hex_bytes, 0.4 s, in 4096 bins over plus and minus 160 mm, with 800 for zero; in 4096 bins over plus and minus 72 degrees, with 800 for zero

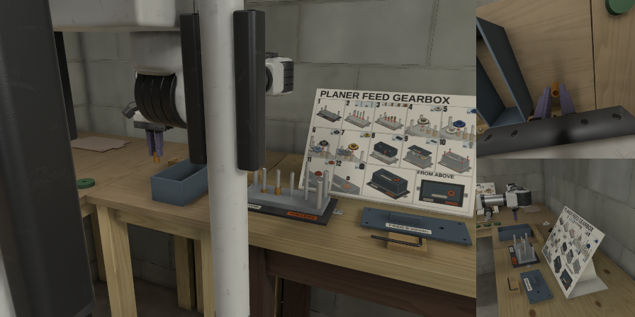R -248 313 1041, -1 100 1, -91 -1 42, 16. Base. Camera 399, 0 31 95, 100 1 0

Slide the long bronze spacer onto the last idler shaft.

8113F068080980D801FFF800800800
